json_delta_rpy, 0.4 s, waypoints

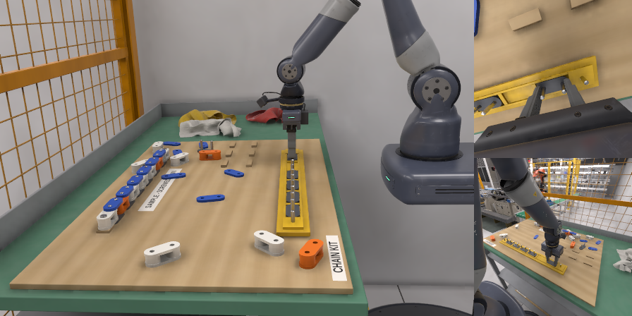R 415 -41 48, 1 0 -100, 0 -100 0, 45. Base. Camera 398 1256 422, 13 -95 -29, -99 -12 -5

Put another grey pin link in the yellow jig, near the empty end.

{"arm": {"position": {"x": -0.4, "y": 0.0, "z": 0.6}, "grip": 0.54}, "base": {"forward": 0.0, "left": -0.1, "turn_left": 0.0}}
